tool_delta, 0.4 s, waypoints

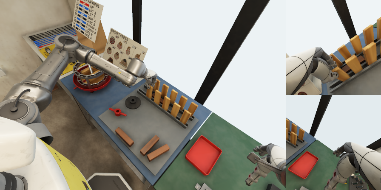R 378 477 111, 0 100 0, 71 0 70, 104, tips 9 -10 133, 25 112 135, 7 113 135, -11 113 131. L 67 637 605, 0 100 1, -69 0 -72, 8, tips 16 -37 134, 26 -60 136, 7 -61 135, -11 -43 69. Base. Camera 782, 3 77 64, 100 -3 0

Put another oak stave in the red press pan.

R500500500 L496501463500500500492t502482494i498510496m500507496r500500496 B500500500
